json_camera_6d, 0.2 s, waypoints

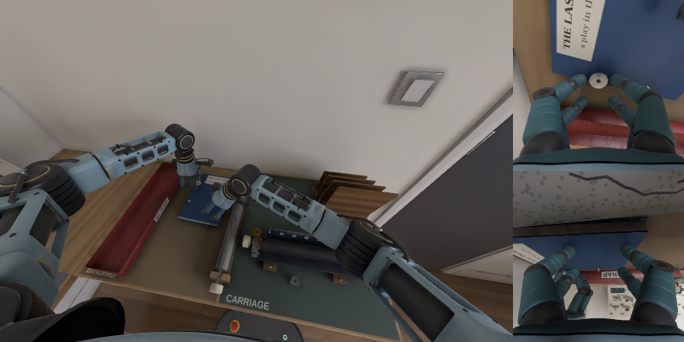R -154 119 625, -57 43 70, -26 71 -65, 60, tips 19 -38 131, 19 38 131, -19 38 131, -19 -38 131. L -253 46 702, -8 68 73, 4 74 -68, 32, tips 18 24 131, 19 -24 131, -19 -23 131, -19 23 131. Base. Camera 585, 0 -68 -74
{"right": {"position": [-0.154, 0.119, 0.625], "rotation": [0.778, 0.557, 0.291, -0.263, 0.709, -0.654], "gripper": 0.060, "thumb": [0.019, -0.038, 0.131], "index": [0.019, 0.038, 0.131], "middle": [-0.019, 0.038, 0.131], "ring": [-0.019, -0.038, 0.131]}, "left": {"position": [-0.253, 0.046, 0.702], "rotation": [0.996, 0.024, 0.087, 0.041, 0.736, -0.676], "gripper": 0.032, "thumb": [0.018, 0.024, 0.131], "index": [0.019, -0.024, 0.131], "middle": [-0.019, -0.023, 0.131], "ring": [-0.019, 0.023, 0.131]}, "base": [0.000, 0.000, 0.000]}

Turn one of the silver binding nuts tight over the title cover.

{"right": {"position": [-0.153, 0.124, 0.631], "rotation": [0.779, 0.558, 0.287, -0.265, 0.707, -0.656], "gripper": 0.066, "thumb": [0.019, -0.041, 0.132], "index": [0.019, 0.042, 0.132], "middle": [-0.019, 0.038, 0.131], "ring": [-0.019, -0.038, 0.131]}, "left": {"position": [-0.243, 0.058, 0.692], "rotation": [0.447, -0.597, 0.666, 0.894, 0.332, -0.303], "gripper": 0.031, "thumb": [0.018, 0.024, 0.131], "index": [0.019, -0.025, 0.131], "middle": [-0.019, -0.022, 0.131], "ring": [-0.019, 0.023, 0.131]}, "base": [0.000, 0.000, 0.000]}
